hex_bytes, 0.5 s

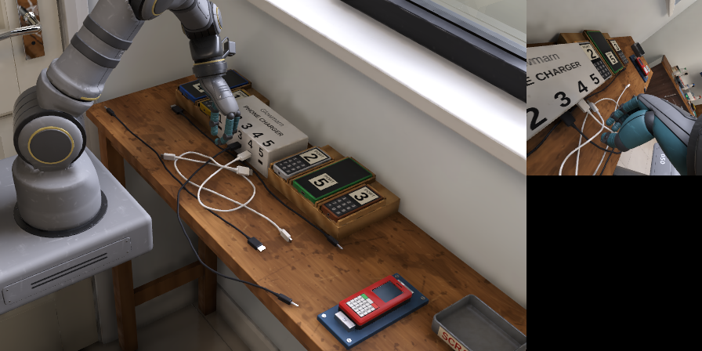R -46 804 1199, -19 98 4, 60 15 -78, 13, tips 13 27 104, 18 52 106, 3 52 105. Base. Camera 1689, 3 60 80, 100 -5 0

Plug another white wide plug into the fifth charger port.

7EBA05850AA5747B38D7E800800800800800800800800800800800800
